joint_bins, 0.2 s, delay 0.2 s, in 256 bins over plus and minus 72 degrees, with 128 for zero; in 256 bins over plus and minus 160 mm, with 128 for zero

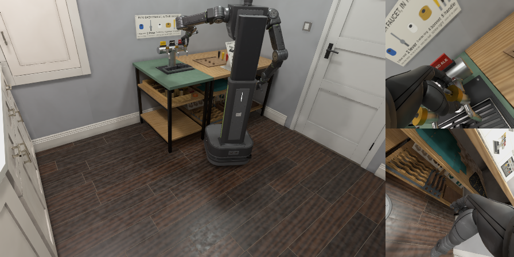R joints -40 13 0 83 1 -11 -2, 163 -299 660, -7 -19 -98, 99 13 -10, 81, tips 13 -10 103, 18 89 104, 3 90 105, -11 90 102, -24 88 86. L joints 51 67 -69 98 36 -65 79, 535 413 990, 1 0 -100, -80 -59 0, 28, tips 13 -19 104, 20 -60 105, 5 -59 105, -8 -34 52, -17 -33 47. Torso joints 863. Base. Camera -1793 637 1515, 83 -12 -55, -12 -99 5

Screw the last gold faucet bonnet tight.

128 128 128 128 128 128 128 255 128 128 128 128 128 128 128 128 128 128 128 128 128 128 128 130 133 125 121 160 153 72 40 128 128 128 128 128 128 128 128 128 128 128 127 128 128 127 128 128 128 128
